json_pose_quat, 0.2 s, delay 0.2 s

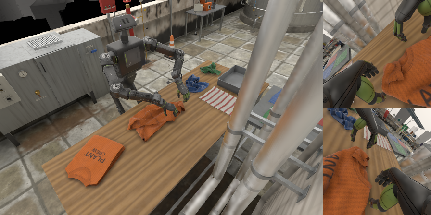R 611 -66 85, 1 0 -100, 52 85 0, 49, tips 15 15 124, 21 79 125, 4 79 126, -13 79 121, -28 81 109. L 559 138 87, 0 -1 -100, -99 12 0, 58, tips 15 -10 125, 21 -83 125, 4 -83 125, -13 -84 121, -28 -86 109. Base. Camera 1318 -796 1113, -54 49 -68, 70 72 -4
{"right": {"position": [0.611, -0.066, 0.085], "rotation": [0.003, 0.270, 0.963, -0.001], "gripper": 0.049, "thumb": [0.015, 0.015, 0.124], "index": [0.021, 0.079, 0.125], "middle": [0.004, 0.079, 0.126], "ring": [-0.013, 0.079, 0.121], "little": [-0.028, 0.081, 0.109]}, "left": {"position": [0.559, 0.138, 0.087], "rotation": [0.004, 0.663, -0.748, 0.002], "gripper": 0.058, "thumb": [0.015, -0.010, 0.125], "index": [0.021, -0.083, 0.125], "middle": [0.004, -0.083, 0.125], "ring": [-0.013, -0.084, 0.121], "little": [-0.028, -0.086, 0.109]}, "base": [0.000, 0.000, 0.000]}

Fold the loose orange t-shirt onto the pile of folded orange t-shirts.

{"right": {"position": [0.610, -0.064, 0.047], "rotation": [0.006, 0.209, 0.978, -0.004], "gripper": 0.050, "thumb": [0.015, 0.014, 0.124], "ring": [-0.013, 0.080, 0.121]}, "left": {"position": [0.556, 0.134, 0.049], "rotation": [0.005, 0.673, -0.740, 0.002], "gripper": 0.059, "index": [0.021, -0.084, 0.125], "middle": [0.004, -0.084, 0.125], "little": [-0.027, -0.086, 0.109]}}
